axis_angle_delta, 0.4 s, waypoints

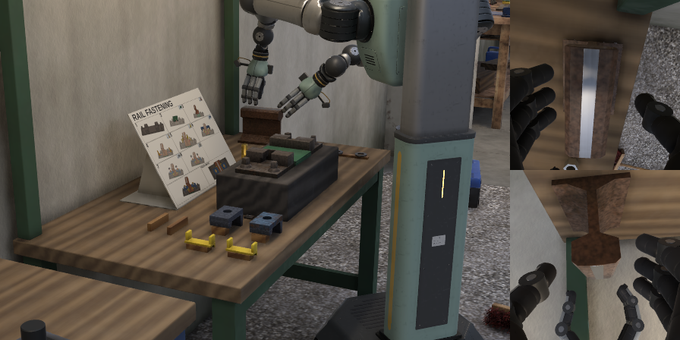R 558 182 141, 48 55 -69, -75 66 1, 73, tips 0 -46 145, 23 45 147, 0 45 147, -23 45 147. L 653 282 164, 8 10 -99, 75 -66 -1, 74, tips 0 47 145, 23 -45 146, 0 -45 146, -23 -45 146. Base. Camera -1970 1257 752, 89 -33 -30, -35 -94 0

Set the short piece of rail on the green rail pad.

right position: 3.2 3.9 -4.5; rotation: -0.67 -0.19 -0.72 0.4; gripper: 7.3; thumb: 0.0 0.0 0.0; index: 0.0 0.0 0.0; middle: 0.0 0.0 0.0; ring: 0.0 0.0 0.0
left position: 0.1 1.2 -6.3; rotation: -0.07 0.08 0.99 0.5; gripper: 7.4; thumb: 0.0 0.0 0.0; index: 0.0 0.0 0.0; middle: 0.0 0.0 0.0; ring: 0.0 0.0 0.0
base: 0.0 0.0 0.0
